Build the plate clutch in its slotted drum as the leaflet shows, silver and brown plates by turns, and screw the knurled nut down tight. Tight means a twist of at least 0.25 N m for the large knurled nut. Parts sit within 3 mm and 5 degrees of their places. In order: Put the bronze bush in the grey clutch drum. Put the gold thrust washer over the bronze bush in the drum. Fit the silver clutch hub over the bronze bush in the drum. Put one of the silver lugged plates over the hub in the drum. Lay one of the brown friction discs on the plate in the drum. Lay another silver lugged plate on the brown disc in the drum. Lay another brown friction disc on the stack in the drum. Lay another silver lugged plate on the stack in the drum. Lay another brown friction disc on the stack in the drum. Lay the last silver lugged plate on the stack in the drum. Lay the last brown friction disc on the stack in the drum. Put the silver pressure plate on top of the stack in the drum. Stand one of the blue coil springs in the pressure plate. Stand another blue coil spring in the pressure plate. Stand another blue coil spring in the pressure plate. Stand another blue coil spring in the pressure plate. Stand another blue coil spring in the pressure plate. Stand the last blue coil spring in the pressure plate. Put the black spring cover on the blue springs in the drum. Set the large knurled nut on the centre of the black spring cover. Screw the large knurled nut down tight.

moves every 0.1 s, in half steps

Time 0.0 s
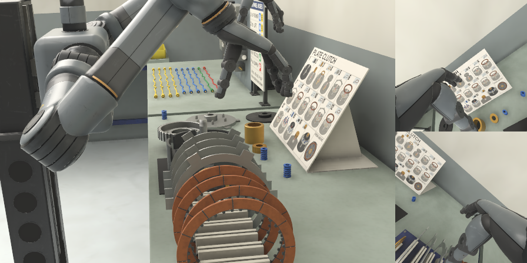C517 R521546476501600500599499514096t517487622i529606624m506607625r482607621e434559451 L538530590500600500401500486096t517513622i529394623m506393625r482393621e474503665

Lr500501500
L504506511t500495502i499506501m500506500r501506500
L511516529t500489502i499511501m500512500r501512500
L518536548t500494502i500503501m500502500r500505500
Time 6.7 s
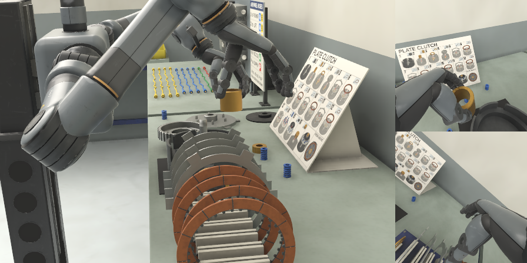C517 R521547476500600500599500514096t517487622i529606624m506607625r482607621e434559451 L516570578506588454401499485053t516487624i527418625m506417625r485425621e466525686

L437462417506502501500
L431466419507502499500
L435480425505502498500
L442500434503502499500
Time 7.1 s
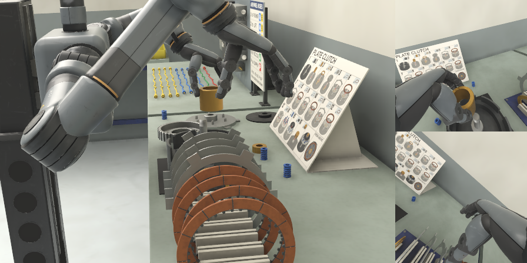C517 R521547476500600500599500514096t517487622i529606624m506607625r482607621e434559451 L502565561506590458401500486053t517487624i527418625m506417625r485425621e478519669

L457524454
L480546480
L496560498
L500564504
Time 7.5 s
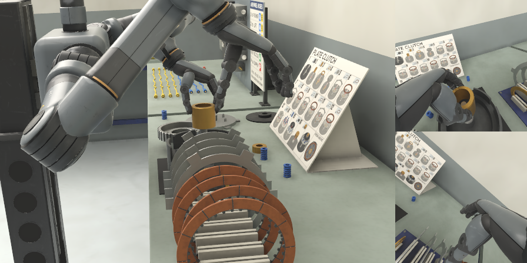C517 R521547476500600500599500514096t517487622i529606624m506607625r482607621e434559451 L498576557506590458401500486053t517487624i527418625m506417625r485425621e484521661

L497560503
L497552501
L497536501
L499514502
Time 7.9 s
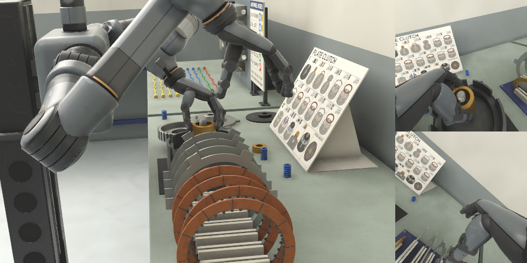C517 R521547476500600500599500514096t517487622i529606624m506607625r482607621e434559451 L498587557506590458401500486053t517487624i527418625m506417625r485425621e486527660

hold
hold
hold
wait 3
L497496501
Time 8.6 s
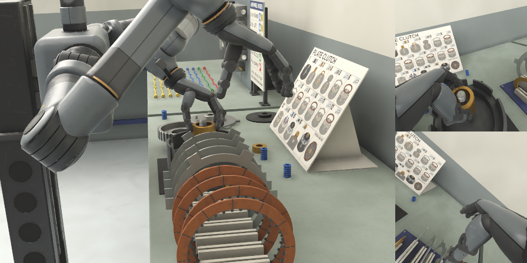C517 R521547476500600500599500514096t517487622i529606624m506607625r482607621e434559451 L498587557506590458401500486053t517487624i527418625m506417625r485425621e486527660

L497496501503500499500
L497500501
L496504498502500501500
L496506498502500501500
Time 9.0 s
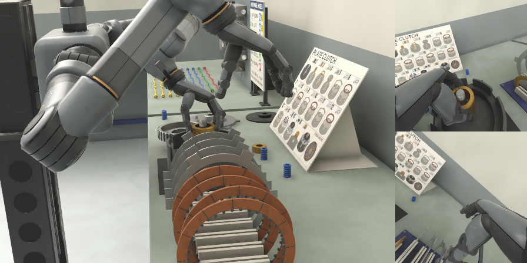C517 R521547476500600500599500514096t517487622i529606624m506607625r482607621e434559451 L498588557506591459401500486053t517487624i527418625m506417625r485425621e486527659

L497506501
L499506502
L499506502
L499506502
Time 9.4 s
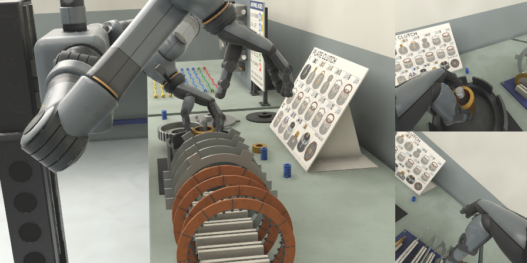C517 R521547476500600500599500514096t517487622i529606624m506607625r482607621e434559451 L498591557506591459401500486053t517487624i527418625m506417625r485425621e486528658

L497506501
L497506501
L499506502
L499506502
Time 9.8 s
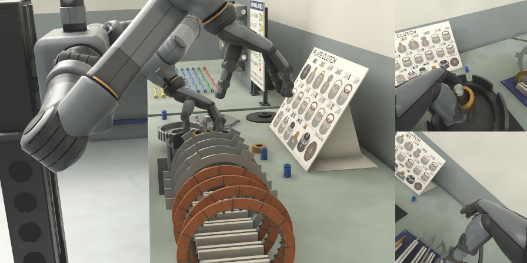C517 R521547476500600500599500514096t517487622i529606624m506607625r482607621e434559451 L498593557506591459401500486053t517487624i527418625m506417625r485425621e487529658

L500506500
L498506499
L497506501
L497506501
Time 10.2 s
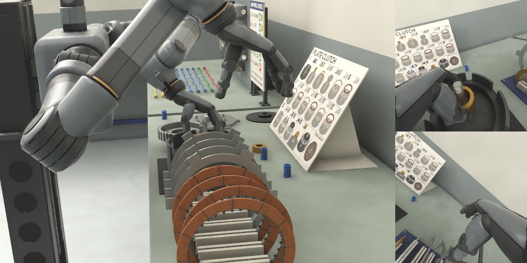C517 R521547476500600500599500514096t517487622i529606624m506607625r482607621e434559451 L498595557506591459401500486053t517487624i527418625m506417625r485425621e487530658

L499506502
L499506502
L499506502
L497506501
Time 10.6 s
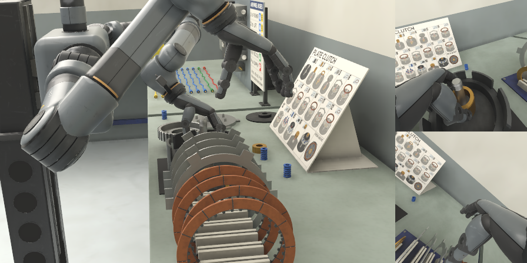C517 R521547476500600500599500514096t517487622i529606624m506607625r482607621e434559451 L498598557506591459401500486053t517487624i527418625m506417625r485425621e487532657

L498506499
L500506500
L499506502
L497506501
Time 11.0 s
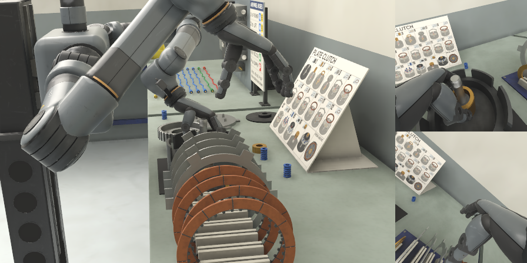C517 R521547476500600500599500514096t517487622i529606624m506607625r482607621e434559451 L498600557506591459401500486053t517487624i527418625m506417625r485425621e488533657

L497506501
L499506502
L499506502
L497506501
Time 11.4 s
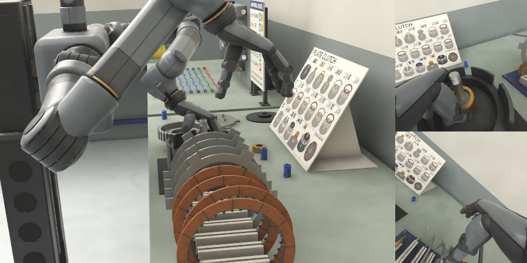C517 R521547476500600500599500514096t517487622i529606624m506607625r482607621e434559451 L498602557506591459401500486053t517487624i527418625m506417625r485425621e488534657

L497506501
L499508502
L499506502
L497502501
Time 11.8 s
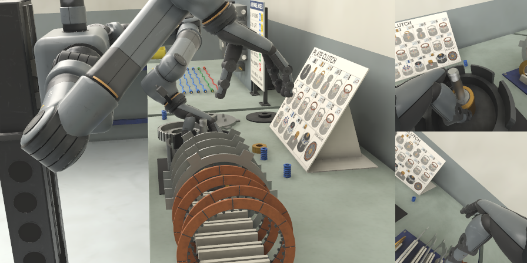C517 R521547476500600500599500514096t517487622i529606624m506607625r482607621e434559451 L498604557506591459401500486053t517487624i527418625m506417624r485425621e488535656

L497496501
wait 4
Lm500512498
L498500499t503480497i499514498m500507499
Lt500496500i500502500m500501500
Lt500501500i500499500m500499500r500499500
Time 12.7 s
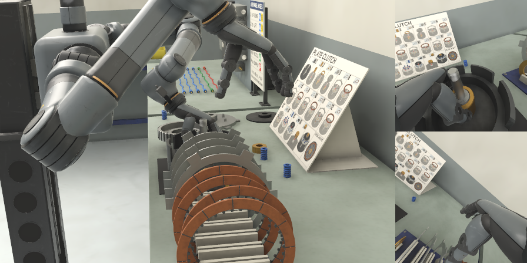C517 R521546476500600500599500514096t517487622i529606624m506607625r482607621e434559451 L498604557506591459401500486055t517488624i527417625m506416625r485425621e488535656

Lt500501500i500499500m500499500r500498500
Lt500502500i500499500m500498500r500497500
Lt500502500i500498500m500498500r500497500
Lt500509500i501493500m500493500r499490500
Lt500512500i501488500m500489500r499483500
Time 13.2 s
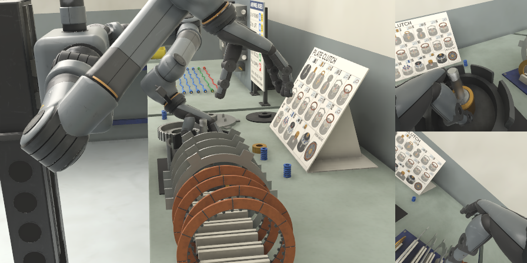C517 R521547476500600500599499514096t517487622i529606624m506607625r482607621e434559451 L498604557506591459401500486064t517492624i527413625m506412625r484420621e488535656

Lt500514500i501485500m500485500r498481500
Lt500514499i501486499m500485500r498482500
Lt500511498r499490500
Lr499492499
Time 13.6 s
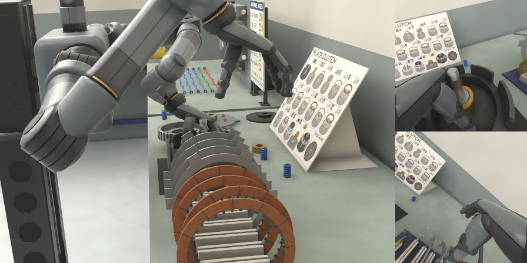C517 R521547476500600500599500514096t517487622i529606624m506607625r482607621e434559451 L498604557506591459401500486096t517509623i529396624m506395625r482398622e488535656

hold
hold
L500490500
L502466501
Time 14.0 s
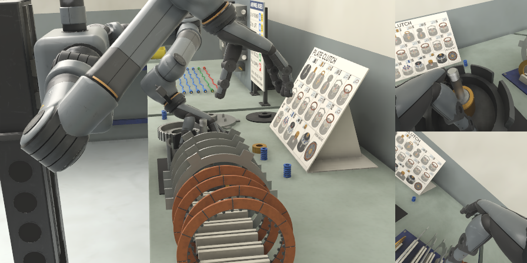C517 R521547476500600500599500514096t517487622i529606624m506607625r482607621e434559451 L498603557506591459401500486096t517513622i529396624m506393625r482393621e488535656

L502442501
L500424500
L498412499
L499408497
